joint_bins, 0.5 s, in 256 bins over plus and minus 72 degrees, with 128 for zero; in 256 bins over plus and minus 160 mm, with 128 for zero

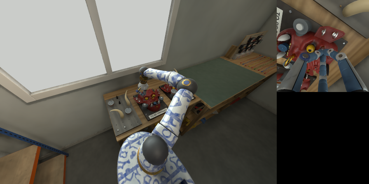R joints -109 -65 -103 95 -66 76 22, 505 -213 966, 0 0 -100, 100 -6 0, 0, tips 0 -7 147, 8 4 147, -7 4 148. Torso joints 586. Base. Camera 10 112 1611, 60 -34 -72, -49 -87 0

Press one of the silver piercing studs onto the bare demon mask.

127 126 126 128 126 126 129 0 128 133 125 122 125 124 134 124 123 128 128 128 128
